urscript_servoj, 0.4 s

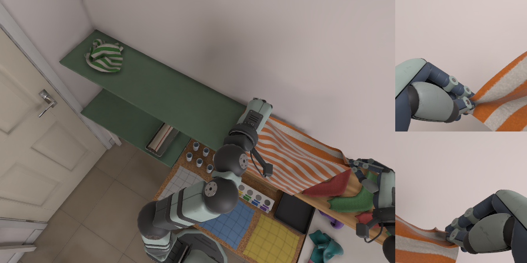R joints 159 39 79 79 43 -15 -22, 495 -111 905, 51 67 -54, 73 -1 68, 0, tips 13 37 104, 18 41 105, 3 39 105, -10 38 102. L joints 170 13 64 53 69 -15 -47, 497 153 924, 68 1 -73, -73 -1 -68, 0, tips 12 -39 103, 19 -42 105, 3 -37 104, -11 -38 102. Torso joints 838. Base. Camera 138 175 1431, 39 16 -91, 50 -86 6
servoj([2.7776, 0.6844, 1.3707, 1.3766, 0.7559, -0.2562, -0.3782]) # right
rq_move(255) # right
set_thumb([0.013, 0.037, 0.104]) # right
set_index([0.018, 0.041, 0.105]) # right
set_middle([0.003, 0.039, 0.105]) # right
set_ring([-0.010, 0.038, 0.102]) # right
servoj([2.9721, 0.2296, 1.1207, 0.9249, 1.2130, -0.2638, -0.8261]) # left
rq_move(255) # left
set_thumb([0.012, -0.039, 0.103]) # left
set_index([0.019, -0.042, 0.105]) # left
set_middle([0.003, -0.037, 0.104]) # left
set_ring([-0.011, -0.038, 0.102]) # left
set_torso([0.838])
set_base([0.000, 0.000, 0.0000])

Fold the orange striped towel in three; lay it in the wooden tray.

servoj([2.7709, 0.6654, 1.3665, 1.3207, 0.6729, -0.2251, -0.4414]) # right
set_thumb([0.017, 0.066, 0.087]) # right
set_index([0.015, 0.021, 0.094]) # right
set_middle([0.004, 0.030, 0.099]) # right
servoj([2.9544, 0.2300, 1.1672, 0.8778, 1.1660, -0.1736, -0.8592]) # left
set_thumb([0.017, -0.065, 0.088]) # left
set_index([0.015, -0.021, 0.095]) # left
set_middle([0.005, -0.030, 0.100]) # left
set_ring([-0.011, -0.039, 0.102]) # left
set_base([0.000, 0.000, -0.0002])
